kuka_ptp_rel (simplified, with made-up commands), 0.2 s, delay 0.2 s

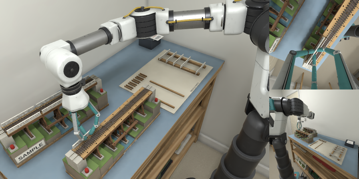R joints 81 20 -81 60 -97 92 80, 625 -40 168, -7 4 -100, -76 65 8, 9, tips 0 -3 199, 12 8 200, -13 8 200. Torso joints 484. Base. Camera 500 480 817, -7 -75 -66, -100 9 0

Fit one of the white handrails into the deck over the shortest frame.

PTP_REL {A1 -0.04, A2 -0.02, A3 -0.02, A4 -0.05, A5 -0.02, A6 -0.05, A7 -0.03}
GRIP(0.2)
